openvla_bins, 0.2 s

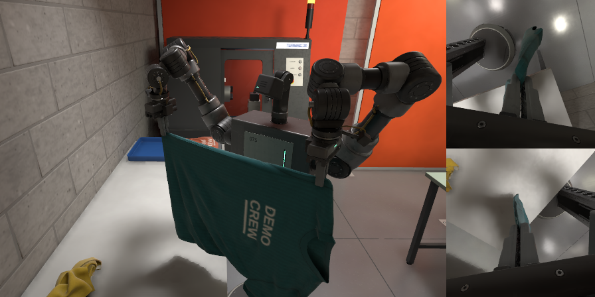R -219 -62 1116, 4 89 45, 61 -38 70, 2. L 255 83 783, 4 89 45, -60 38 -70, 4. Base. Camera 934, 1 -92 -39

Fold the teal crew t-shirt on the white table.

128 128 129 128 128 128 0 128 128 128 128 130 129 13 125 128 134
